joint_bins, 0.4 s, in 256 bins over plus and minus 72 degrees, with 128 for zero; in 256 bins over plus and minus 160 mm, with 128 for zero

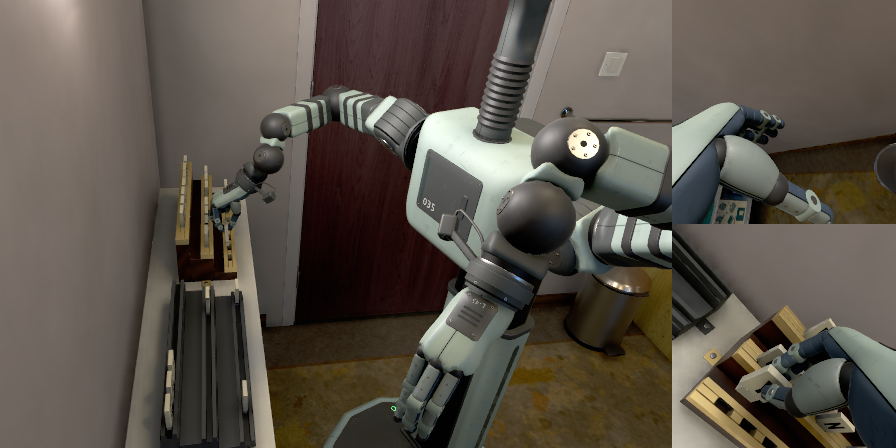R joints 136 104 37 125 57 37 -57, 389 -425 137, 2 1 -100, 93 -35 2, 3, tips 12 30 104, 20 46 106, 5 47 105, -8 35 48. L joints 164 54 46 111 79 -9 -27, 460 341 434, 0 0 -100, -96 -29 0, 81, tips 13 10 103, 18 -89 104, 3 -89 105, -11 -90 102. Torso joints 802. Base. Camera 767 573 862, -48 -68 -55, -85 52 10

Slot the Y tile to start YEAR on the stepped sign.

119 154 150 109 123 111 84 1 128 128 128 128 128 128 128 128 128 128 129 127 128 128 128 128 128 128 128 255 128 128 128 128 128 128 128 128 128 128 128 128 128 128 128 128
